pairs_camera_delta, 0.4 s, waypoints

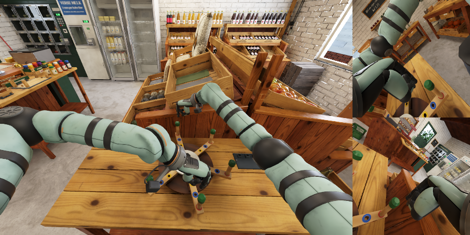R 18 -8 653, -20 75 63, -79 -50 35, 0, tips 18 37 68, 13 47 106, 5 37 62. L 69 198 377, 19 83 53, -98 15 12, 0, tips 17 -37 68, 14 -42 105, 5 -37 62. Base. Head 1 32. Camera 1410, 0 -79 -61

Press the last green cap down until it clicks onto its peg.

R: position x=+81 y=-23 z=-48 rotation rx=+0.4 ry=-0.1 rz=-0.1 thumb thumb_x=+0 thumb_y=+0 thumb_z=+0 index index_x=+1 index_y=-7 index_z=-2 middle middle_x=+0 middle_y=+0 middle_z=+1 | L: position x=-82 y=-42 z=-18 rotation rx=+0.2 ry=+0.0 rz=+0.1 thumb thumb_x=+1 thumb_y=+0 thumb_z=+0 index index_x=+0 index_y=+2 index_z=+1 middle middle_x=+0 middle_y=+0 middle_z=+0 | base forward=+0 left=+0 turn_left=+0.0
